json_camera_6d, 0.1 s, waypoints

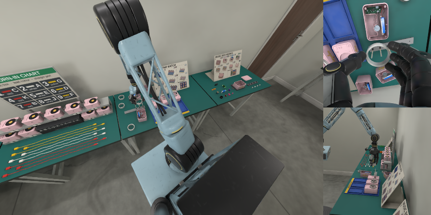R -203 -68 970, -1 64 77, -99 9 -8, 57, tips 0 -39 176, 30 33 177, 0 42 179, -30 33 178. Camera 1699, 0 -60 -80
{"arm": {"position": [-0.203, -0.068, 0.970], "rotation": [0.120, 0.764, -0.634, -0.993, 0.088, -0.081], "gripper": 0.057, "thumb": [0.000, -0.039, 0.176], "index": [0.030, 0.033, 0.177], "middle": [0.000, 0.042, 0.179], "ring": [-0.030, 0.033, 0.178]}}

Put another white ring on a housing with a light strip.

{"arm": {"position": [-0.129, -0.128, 0.984], "rotation": [0.121, 0.782, -0.611, -0.993, 0.090, -0.082], "gripper": 0.042, "thumb": [0.000, -0.032, 0.175], "index": [0.030, 0.032, 0.177], "middle": [0.000, 0.032, 0.176], "ring": [-0.030, 0.032, 0.178]}}
